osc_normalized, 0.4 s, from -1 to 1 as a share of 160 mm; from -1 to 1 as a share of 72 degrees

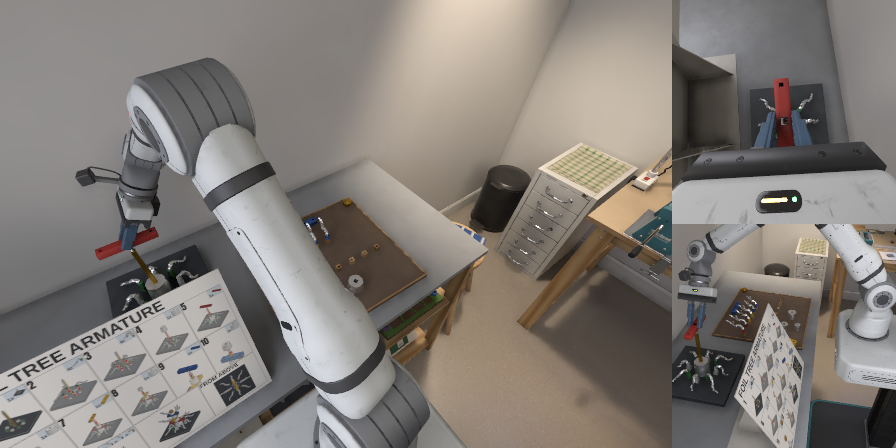R 643 219 238, 0 53 -85, 100 -2 -1, 22. Base. Camera -10 104 781, 57 -39 -72, -57 -82 0

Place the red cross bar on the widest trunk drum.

[0.003, 0.003, -0.053, 0.000, 0.000, 0.000, 0.72, 0.000, 0.000, 0.000]
